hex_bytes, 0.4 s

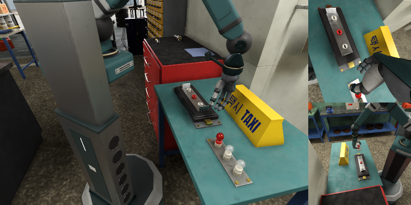R 228 371 526, -48 80 -36, 63 60 48, 45, tips 15 17 124, 21 77 125, 4 77 125. Base. Camera 499, -2 56 83, 100 3 0

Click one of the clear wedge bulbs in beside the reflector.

32566E9AB808A7BB4D876800800800800800800800800800800800800
